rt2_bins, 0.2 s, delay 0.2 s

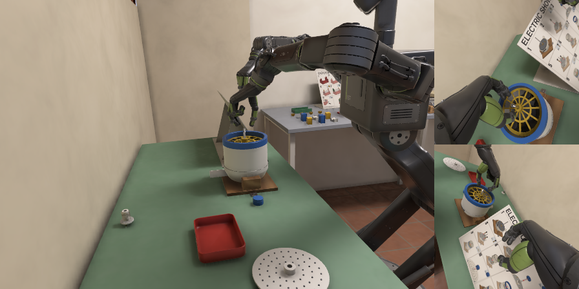R 445 -222 271, 0 1 -100, 72 69 1, 32, tips 15 23 124, 23 70 125, 6 70 125, -10 40 66, -22 39 59. L 489 68 218, 0 0 -100, -90 44 0, 34, tips 15 -22 125, 23 -72 125, 6 -71 125, -10 -40 66, -21 -39 59. Base. Camera 535 1030 457, 5 -95 -31, -100 -3 -7

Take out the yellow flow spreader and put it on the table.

0 128 128 128 128 128 128 170 128 128 128 128 128 128 128 128 128 128 128 128 128 128 128 128 128 116 128 128 128 164 128 128 128 128 128 128 128 128 128 128 128 128 128 128 128 128 128 128
